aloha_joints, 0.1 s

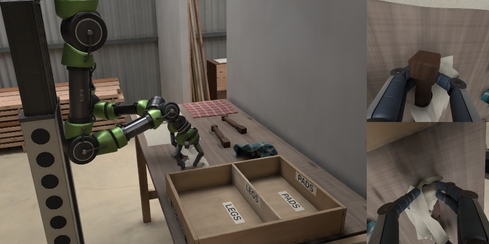R joints -15 -16 121 -20 -70 -150, 414 -166 54, 0 -1 -100, -97 23 0, 30, tips 0 -24 145, 12 23 146, -12 23 146. L joints -30 -13 111 -23 -52 -150, 448 62 23, 17 -1 -98, 98 -10 17, 0, tips 0 0 140, 12 -3 144, -12 -3 144. Torso joints 704. Base. Camera 100 -1339 685, 23 91 -35, 96 -26 -4
[-0.520, -0.224, 1.929, -0.403, -0.915, -2.615, 0.00, 0.000, 0.000, 0.140, 0.012, -0.003, 0.144, -0.012, -0.003, 0.144, -0.270, -0.278, 2.110, -0.345, -1.216, -2.625, 0.24, 0.000, -0.024, 0.145, 0.012, 0.023, 0.146, -0.012, 0.023, 0.146, 0.704, 0.000, 0.000, 0.000]

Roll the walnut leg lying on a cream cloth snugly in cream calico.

[-0.520, -0.224, 1.929, -0.403, -0.916, -2.615, 0.00, 0.000, -0.013, 0.132, 0.012, 0.010, 0.137, -0.012, 0.011, 0.137, -0.279, -0.288, 2.083, -0.341, -1.168, -2.626, 0.23, 0.000, -0.024, 0.145, 0.012, 0.023, 0.146, -0.012, 0.023, 0.146, 0.704, 0.000, 0.000, 0.000]
